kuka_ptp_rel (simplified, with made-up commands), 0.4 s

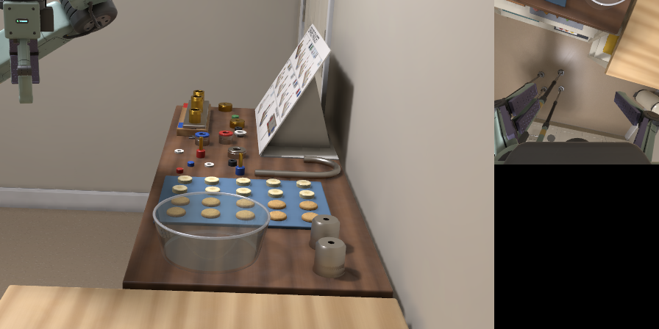R joints 11 120 64 93 56 110 63, 395 -396 266, 0 0 -100, 0 -100 0, 120. Torso joints 618. Base. Camera 402 -1586 558, 28 90 -33, 96 -28 5

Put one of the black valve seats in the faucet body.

PTP_REL {A1 0.04, A2 -0.19, A3 0.20, A4 -0.19, A5 0.16, A6 -0.01, A7 0.26}
SET_base({forward 6.1, left -4.2, turn_left 0.59})
